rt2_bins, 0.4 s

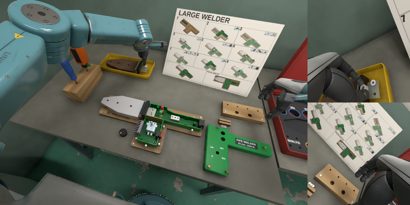R 523 -260 903, 0 0 -100, 100 0 0, 64, tips 15 7 124, 24 86 126, 6 87 126. L 717 229 831, 0 0 -100, -88 -48 0, 3, tips 15 -33 124, 16 -59 125, 7 -44 66. Base. Head 16 53. Camera 176 20 1264, 57 16 -80, 28 -96 0

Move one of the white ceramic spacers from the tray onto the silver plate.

0 128 128 128 128 128 128 83 128 128 128 128 128 128 128 128 128 120 124 128 128 128 123 255 128 128 128 128 128 128 128 128 127 128 128 128 128 128
